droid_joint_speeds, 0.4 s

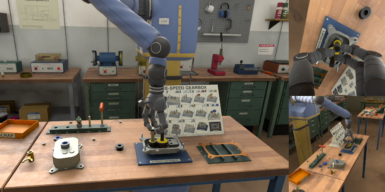R joints 97 26 -127 91 -56 6 -51, 804 -165 115, -1 0 -100, -90 -44 1, 7, tips 0 -18 159, 15 19 161, -15 3 158. Torso joints 922. Base. Camera 1659 -272 552, -95 6 -31, 6 100 2

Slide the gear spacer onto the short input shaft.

[-0.03, 0.00, 0.00, 0.00, 0.03, -0.05, 0.00, 1.00, 0.000, 0.000, 0.000, 0.000, 0.000, 0.000, 0.000, 0.000, 0.000, 0.000, 0.000, 0.000, 0.000]
